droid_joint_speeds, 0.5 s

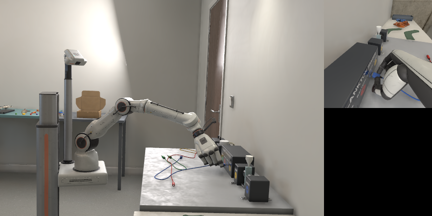R joints 34 42 62 -46 48 85, 742 -530 32, 53 -6 -85, -21 -98 -6, 3, tips 24 49 154, 25 83 157, 9 64 89, -14 61 79, -31 59 72. Torso joints 299. Base. Camera 13 -2087 507, 24 96 -11, 97 -24 3

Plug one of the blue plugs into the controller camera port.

[0.00, 0.15, -0.32, 0.09, 0.32, -0.25, 1.00, 0.000, 0.001, -0.001, 0.001, -0.002, -0.001, 0.000, 0.000, 0.000, 0.000, 0.000, 0.000, 0.000, 0.000, 0.000, 0.000, 0.000, 0.000, 0.000]
